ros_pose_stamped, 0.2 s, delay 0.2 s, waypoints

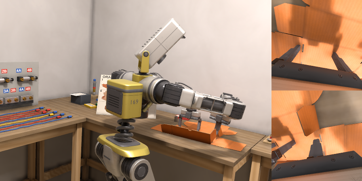R 500 -142 40, -5 16 -99, 33 -93 -17, 0. L 443 17 16, -9 -3 -100, 34 -94 0, 108. Base. Camera -888 -1147 538, 60 78 -17, 80 -60 7
right_pose: {position: {x: 0.4999, y: -0.1425, z: 0.0403}, orientation: {x: -0.982, y: -0.169, z: 0.011, w: 0.085}}
right_gripper: {position: 0.0000}
left_pose: {position: {x: 0.4432, y: 0.0167, z: 0.0155}, orientation: {x: 0.984, y: 0.173, z: -0.046, w: 0.009}}
left_gripper: {position: 0.1081}
base: {forward: 0.0000, left: 0.0000, turn_left: 0.000}

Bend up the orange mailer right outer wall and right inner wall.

right_pose: {position: {x: 0.5075, y: -0.2602, z: 0.0313}, orientation: {x: -0.985, y: -0.170, z: 0.006, w: 0.037}}
left_pose: {position: {x: 0.4430, y: 0.0162, z: 0.0061}, orientation: {x: 0.984, y: 0.170, z: -0.058, w: 0.009}}
left_gripper: {position: 0.1082}
base: {forward: -0.0001, left: 0.0000, turn_left: 0.000}
